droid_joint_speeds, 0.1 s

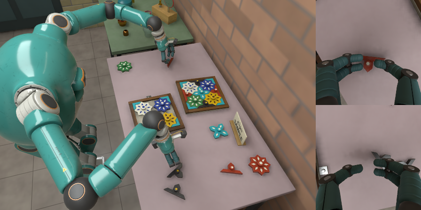R joints 58 79 -28 115 -112 89 -51, 516 -355 885, 32 -9 -94, 8 -99 12, 22, tips 0 -20 129, 12 19 130, -12 19 130. L joints 79 65 -49 99 -113 81 -68, 605 241 872, 36 -4 -93, -45 -88 -14, 22, tips 0 20 130, 12 -19 130, -12 -19 130. Torso joints 415. Camera 386 -784 1742, 9 63 -77, 99 -14 1

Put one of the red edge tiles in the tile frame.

[0.00, 0.00, 0.00, 0.00, 0.00, 0.00, 0.00, 0.83, 0.000, 0.000, 0.000, 0.000, 0.000, 0.000, 0.000, 0.000, 0.000, -0.07, -0.03, -0.04, -0.02, -0.07, -0.09, 0.00, 0.83, 0.000, -0.026, 0.000, 0.000, 0.020, 0.006, 0.000, 0.018, -0.001, 0.000]
